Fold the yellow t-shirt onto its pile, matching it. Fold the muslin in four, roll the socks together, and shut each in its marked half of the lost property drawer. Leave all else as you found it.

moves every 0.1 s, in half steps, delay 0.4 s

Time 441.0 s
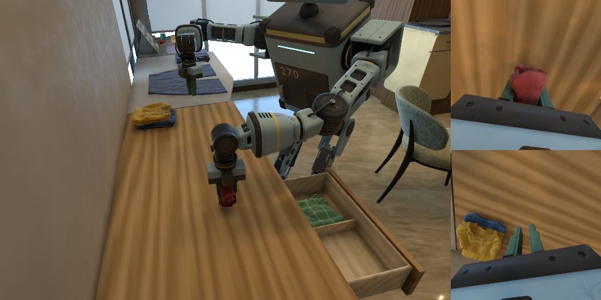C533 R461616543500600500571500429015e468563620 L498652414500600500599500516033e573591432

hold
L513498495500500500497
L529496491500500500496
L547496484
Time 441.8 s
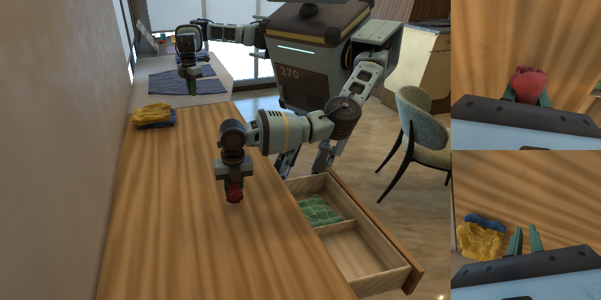C533 R461616543500600500571500429015e468563620 L504649414500600500599500517029e580592426

L564498477500498500500
L564500477
L561498476502498499500
L563498475
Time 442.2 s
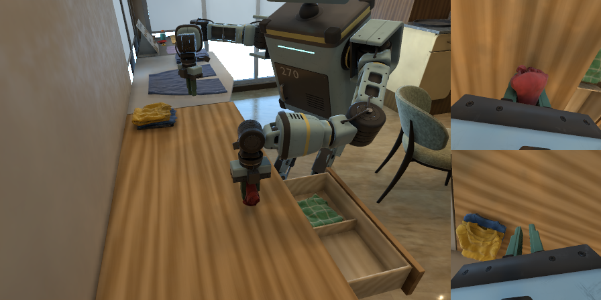C533 R461616543500600500571500429015e468563620 L517648410500600500598500517026e594593419

L562500478
L564500477500498500500
L563500475
L563502475
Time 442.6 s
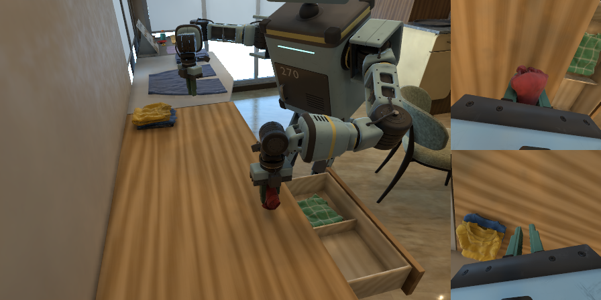C533 R461616543500600500571500429015e468563620 L533648404500600500598500519026e611593413

L561502476
L563502475
L563504475
L563504475499498498500
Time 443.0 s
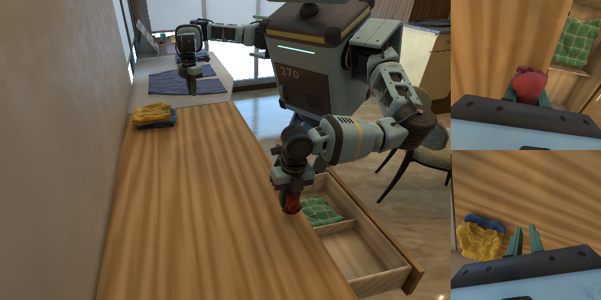C533 R461616543500600500571500429015e468563620 L547648399499600500598501520026e624591412

L561504476
L561504474
L563506473
L563508475
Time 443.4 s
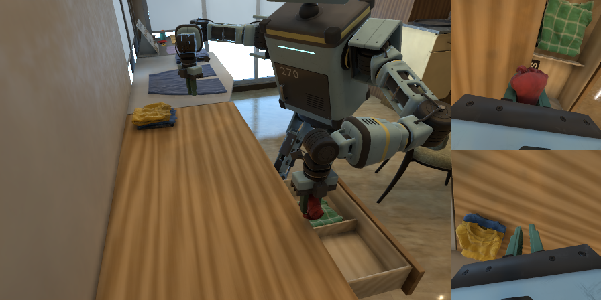C533 R461616543500600500571500429015e468563620 L559649394499600500598501520026e634589411

L561512476500498500500
L557524480
L549536483
L538550487
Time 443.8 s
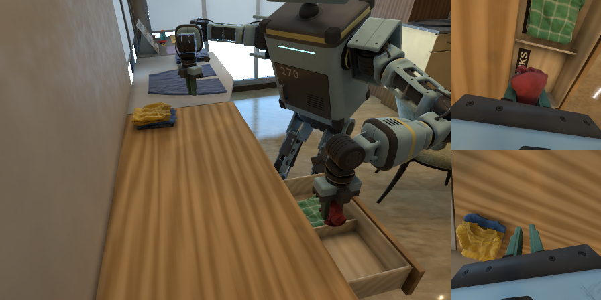C533 R461616543500600500571500429015e468563620 L572650389500600500598500520026e645586413

L526560490
L513566495
L504566499
L502566499
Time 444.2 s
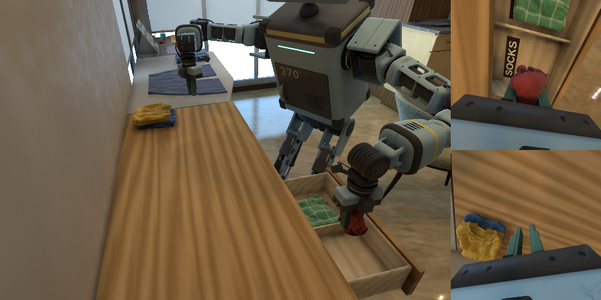C533 R461615543500600500571500429015e468563620 L585656384500600500598500521026e654585415

L500566500
L500566500
L501564502
L500552500
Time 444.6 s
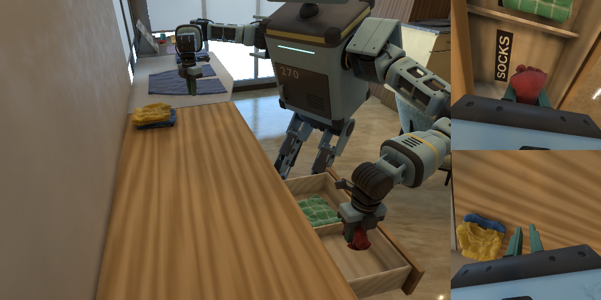C533 R461616543500600500571500429015e468563620 L588670383500600500598500521026e652590416

L500538500
L500518500
hold
L500500500
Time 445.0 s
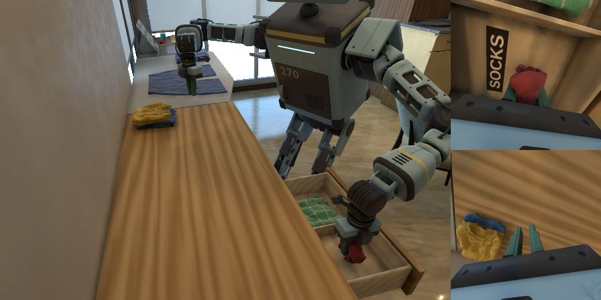C533 R461616543500600500571500429015e468563620 L588684383500600500598500521026e648596417

hold
hold
L501504502
L501510502
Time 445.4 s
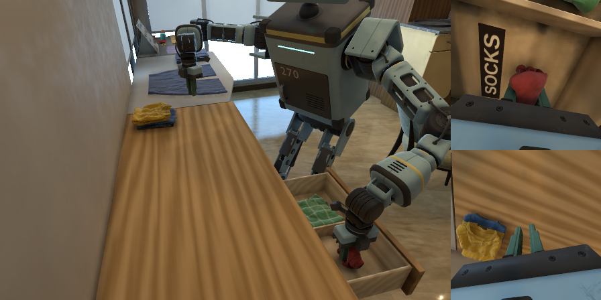C533 R461615543500600500571500429015e468563620 L588688383500600500598500521026e647597417

L501512502
L500512500
L502512499
L503510501
L500506500
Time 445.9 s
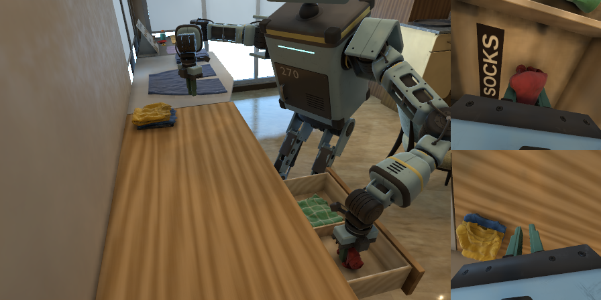C533 R461616543500600500571500429015e468563620 L588689383500600500598500521026e647598417

hold
L500502500
hold
L500500500500500500520
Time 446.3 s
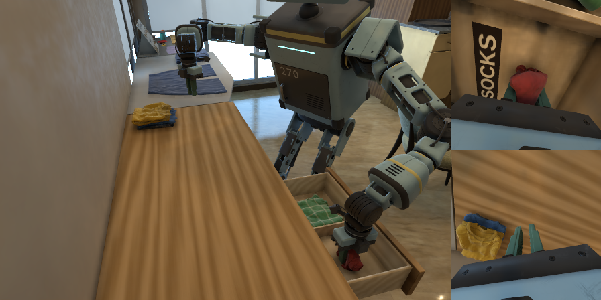C533 R461616543500600500571500429015e468563620 L588691383500600500598500521026e646599417

hold
L500498500
hold
hold
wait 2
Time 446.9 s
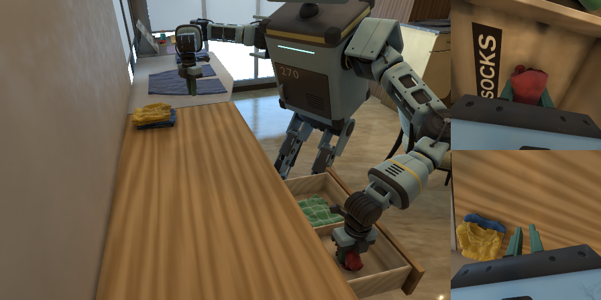C533 R461616543500600500571500429015e468563620 L588692383500600500598500521047e646599417

hold
hold
L500500500500500500520
hold
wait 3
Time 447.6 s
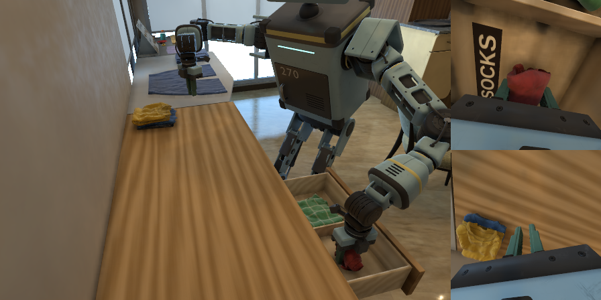C533 R461615543500600500571500429015e468563620 L588691384500600500598500521052e647599417

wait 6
L500500500500500500522
hold
hold
hold
hold
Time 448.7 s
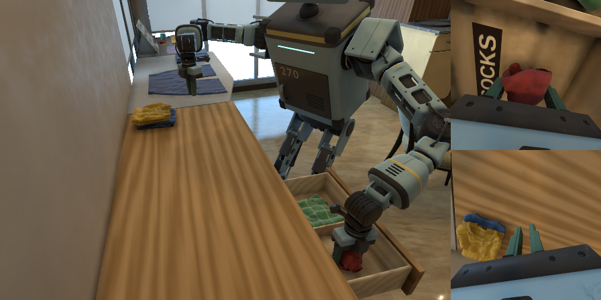C533 R461616543500600500571500429015e468563620 L588691384500600500598500521070e647599417

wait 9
L500486500
L499470498
L499452498
L500440500
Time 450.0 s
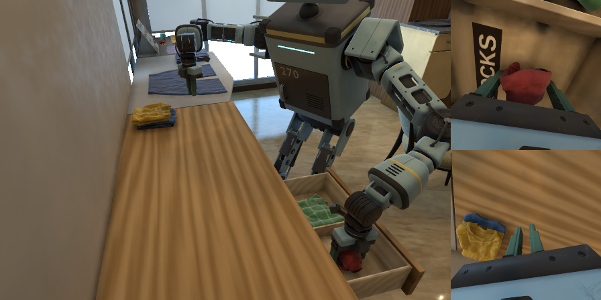C533 R461616543500600500571500429015e468563620 L588691384500600500598500521088e647599417

L502434499
L500432500
L500434504501500502500
L502436506501500504500
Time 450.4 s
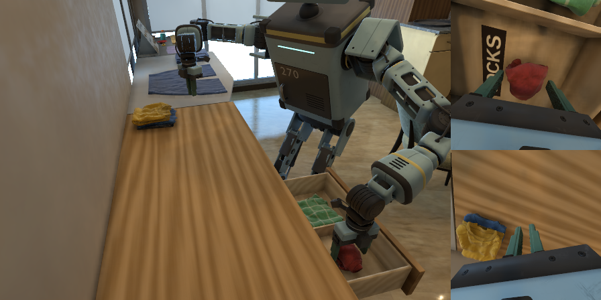C533 R461616543500600500571500429015e468563620 L588682383500600500598500521088e650594416

L507438512500500504500
L510440520500500504500
L513442527500500506500
L518448534499500509500
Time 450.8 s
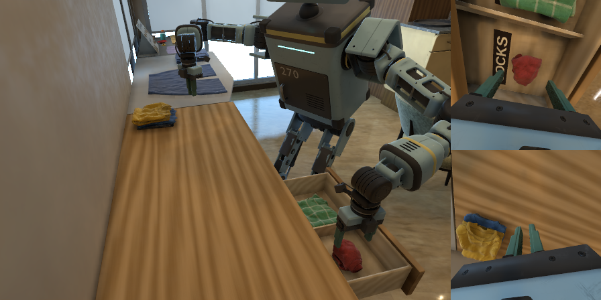C533 R461616543500600500571500429015e468563620 L589667384499600500598501521088e655588416

L525462542497500510500
L531472546498500512500
L536480548498500512500
L536486548498500512500
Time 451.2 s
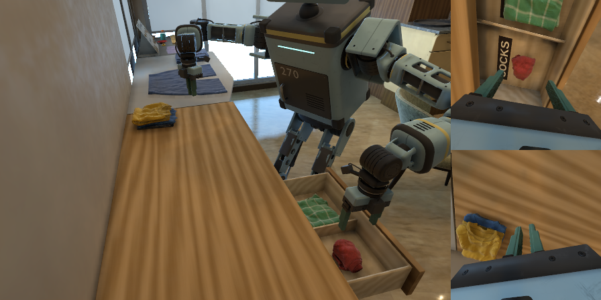C533 R461616543500600500571500429015e468563620 L592655390494600499598506521088e664579418

L531492540499500509500
L524498527
L511500513501502502500
hold
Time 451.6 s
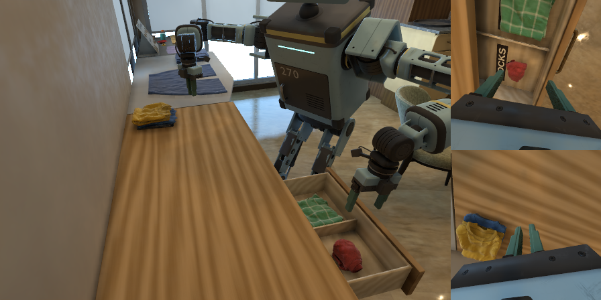C533 R461616543500600500571500429015e468563620 L598650399487599497597514521088e673571422

hold
L511502506501500502496
L525504514500498504500
L542508520498498505500e528472528
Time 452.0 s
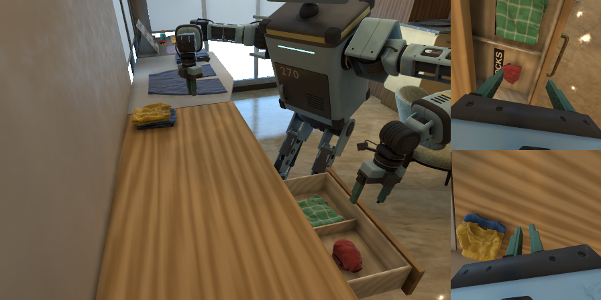C533 R461616543500600500571500429015e468563620 L602649404483598496596517521088e678564426

L550514523498500505500e530468531
L553518524498500507496e525464531
L553524526499500509496e517462526
L548530524497500510496e515470522
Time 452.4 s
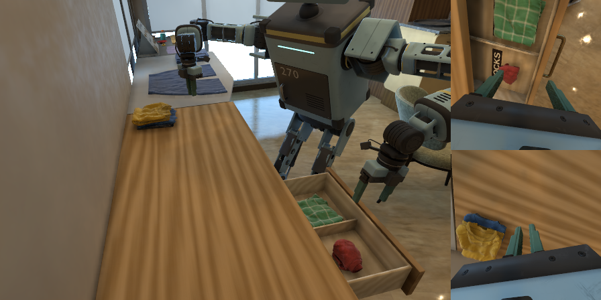C533 R461616543500600500571500429015e468563620 L607651407481598496596520521086e682560430

L544538524497500510496
L538544520499498509496
L532550515499500509496
L525556514499500509496
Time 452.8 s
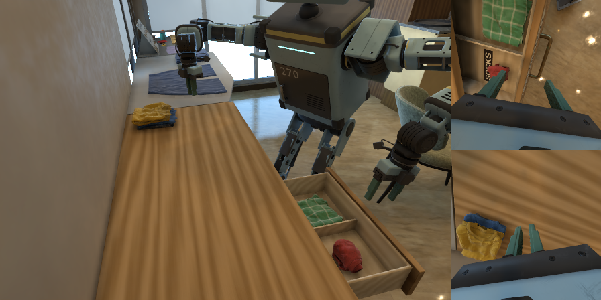C533 R461615543500600500571500429015e468563620 L617655411475597495594525521078e686554435

L520560514499500509496
L513560510498500507496
L506560504498500507496
L498562501498500505496
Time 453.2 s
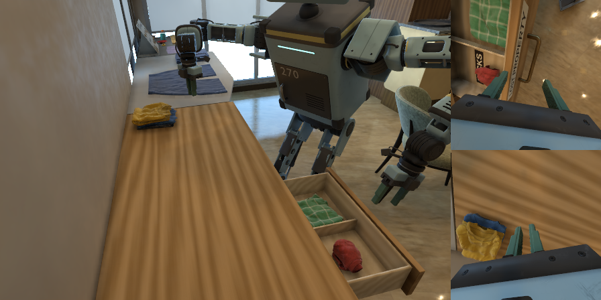C533 R461616543500600500571500429015e468563620 L625666416468594493592533521070e686553436

L496560500499500503496
L491548499498500501496
L491534499498500501496
L494518500500500500496
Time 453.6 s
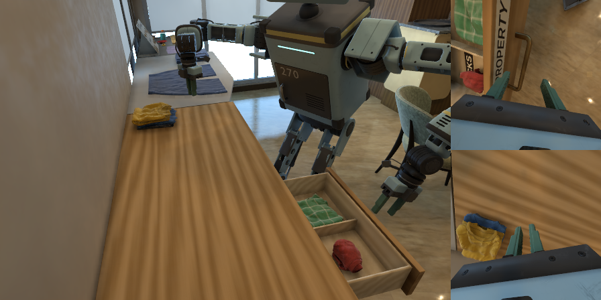C533 R461615543500600500571500429015e468563620 L627678417463593492590538521062e685560433

L500506500500500500496
L500500500500500500496
L500498500500500500496
L500498500500500500496
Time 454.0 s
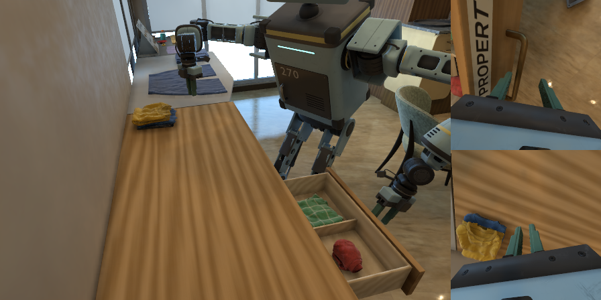C533 R461615543500600500571500429015e468563620 L625688417462592491590539521054e682569430

L500500500500500500496
L502500499500500500496
L503502501500500500496
L504502500499500498496
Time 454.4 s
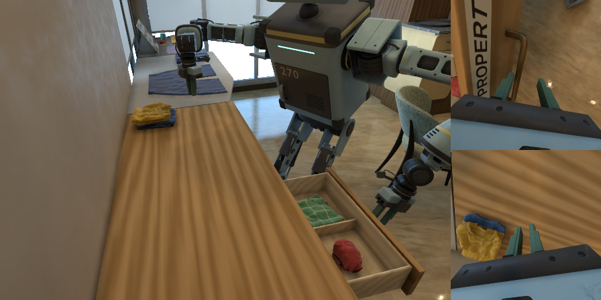C533 R461616543500600500571500429015e468563620 L625688417462592492590539521046e681570429

L504502500499500498496
L507504502501500497496
L509504501501500497496
L510504503501500497496
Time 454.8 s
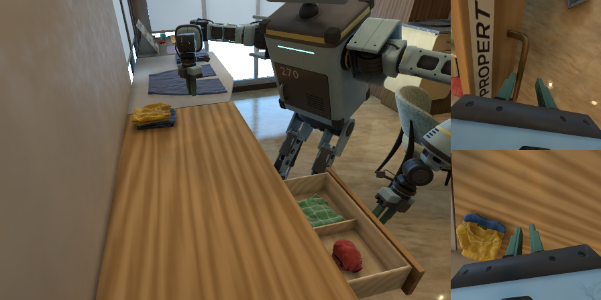C533 R461616543500600500571500429015e468563620 L624688417461592491589540520039e681570429

hold
L512506502500500496496
hold
L514506503500500496496
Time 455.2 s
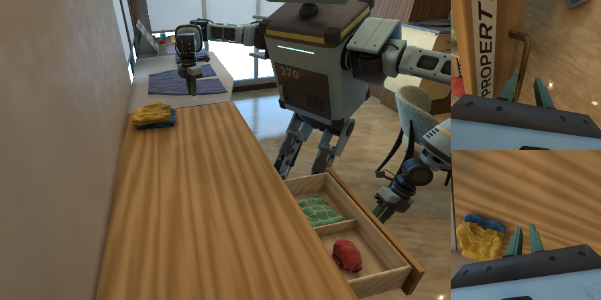C533 R461616543500600500571500429015e468563620 L624687417460591492589540520033e681570429

hold
L517508504500500496496
hold
L519508503500500496496
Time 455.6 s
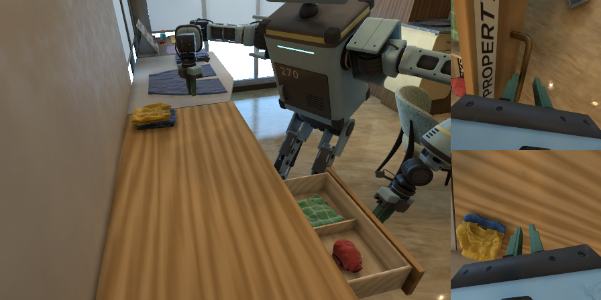C533 R461616543500600500571500429015e468563620 L623687416460591492589541520028e681570429

hold
L521508505500498494496
hold
L521510505502500493496
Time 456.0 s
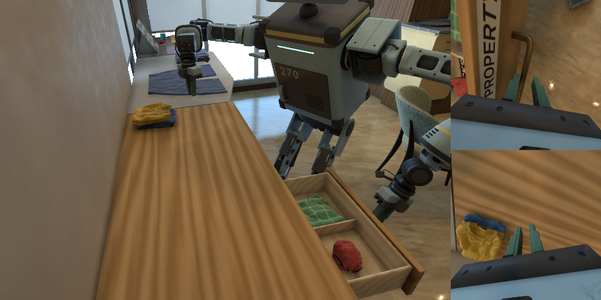C533 R461616543500600500571500429015e468563620 L623687416459591492589542520024e681570429

hold
L523510504500500494496
hold
L523512504502500493496
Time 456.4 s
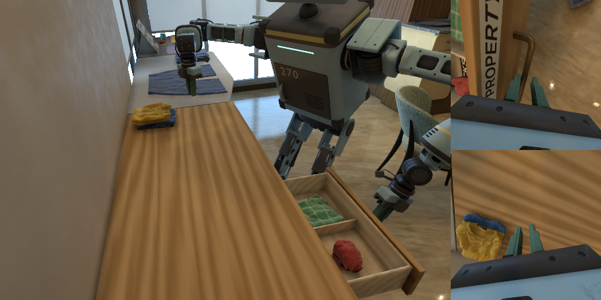C533 R461616543500600500571500429015e468563620 L622687416459591491589542520020e681570429

hold
L523512504501500491496
hold
L524512506499500492496
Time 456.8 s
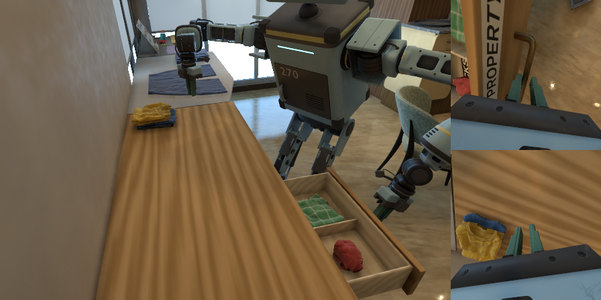C533 R461616543500600500571500429015e468563620 L622686416459591492588542520016e681569429

hold
L524514506502500493497
hold
L523514504501498491497
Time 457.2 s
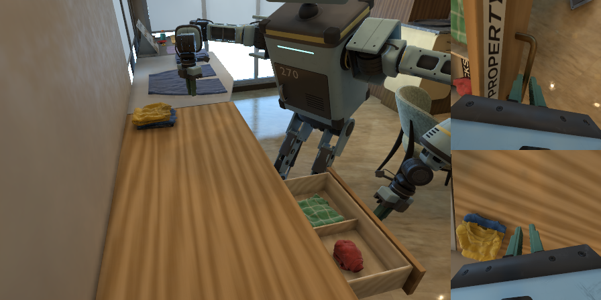C533 R461616543500600500571500429015e468563620 L622686416459591491588542520013e681569429

L523514504501500491497
L523514504501500491497
hold
hold
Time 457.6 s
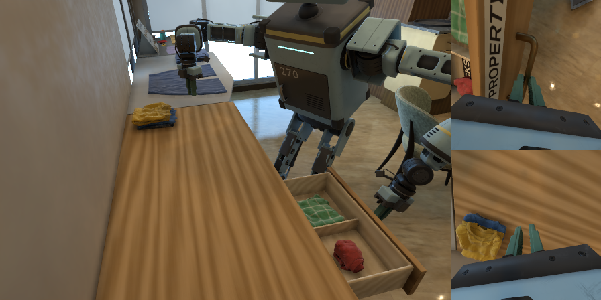C533 R461616543500600500571500429015e468563620 L622686416459591491588542521012e682569429

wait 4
L516512502500500494495
L509508501
L496508500
L481506497499502496500
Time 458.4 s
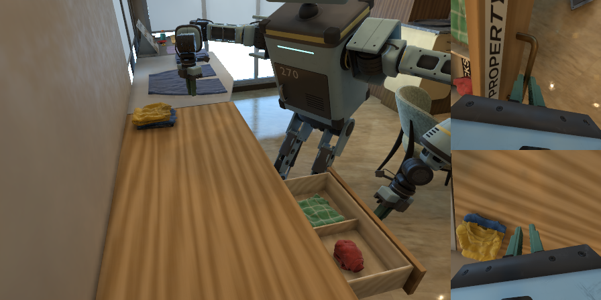C533 R461616543500600500571500429015e468563620 L622686416459591492588542521012e681569429

L465504492498502501500
L448504488498502505500
L436504484499502509500
L437504486499502509500
